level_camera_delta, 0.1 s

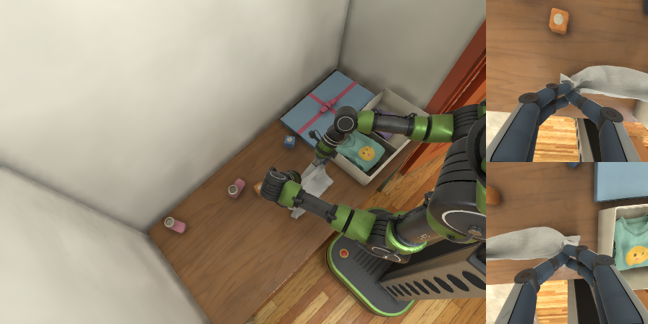R 150 1075 507, -4 100 4, 75 0 66, 0, tips 0 -6 145, 12 3 146, -12 4 146. L 12 1075 381, -4 100 4, 75 0 67, 0, tips 0 8 143, 12 -3 145, -12 -3 144. Base. Camera 1257, -13 89 43, 99 15 0

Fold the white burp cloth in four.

R485525518497500498500t500523487i500483491m500483491 L484525517497500498500t500482490i500515493m500512494 B500500500
